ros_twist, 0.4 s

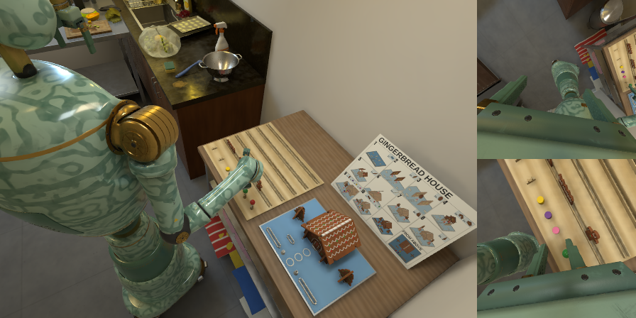R 269 -400 107, 35 20 -91, 50 -86 0, 36. L 347 223 520, 0 0 -100, 0 -100 0, 110. Base. Camera -287 -529 942, 62 16 -77, 29 -96 3

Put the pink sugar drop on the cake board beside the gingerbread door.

right_twist: {linear: {x: 0.046, y: 0.027, z: -0.113}, angular: {x: 0.01, y: 0.01, z: 0.01}}
right_gripper: {position: 0.036}
left_twist: {linear: {x: 0.000, y: 0.000, z: 0.000}, angular: {x: 0.00, y: 0.00, z: 0.00}}
left_gripper: {position: 0.110}
cmd_vel: {linear: {x: 0.000, y: 0.000}, angular: {z: 0.000}}
